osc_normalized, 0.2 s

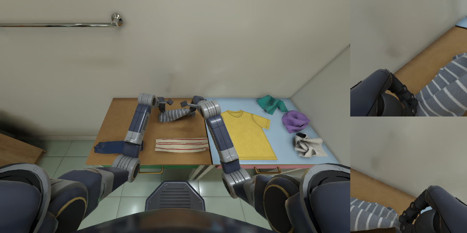R 554 -102 902, 19 17 -97, 98 -12 18, 0, tips 15 35 125, 24 45 124, 7 48 125, -10 43 56, -22 42 51. L 592 82 840, -2 -10 -99, -99 13 1, 0, tips 15 -37 123, 23 -46 124, 5 -50 125, -10 -43 56, -22 -42 51. Base. Head 0 54. Camera 107 0 1448, 58 0 -82, 0 -100 0

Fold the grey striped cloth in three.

[-0.059, 0.002, -0.006, 0.021, 0.037, 0.000, 0.99, 0.000, 0.000, 0.000, 0.000, 0.000, 0.000, 0.000, 0.000, 0.000, 0.000, 0.000, 0.000, 0.000, 0.000, 0.000, -0.040, -0.023, -0.075, 0.000, 0.002, -0.025, 1.00, 0.000, 0.000, 0.000, 0.000, 0.000, 0.000, 0.000, 0.000, 0.000, 0.000, 0.000, 0.000, 0.000, 0.000, 0.000, 0.000, 0.000, 0.000, 0.000, 0.000]
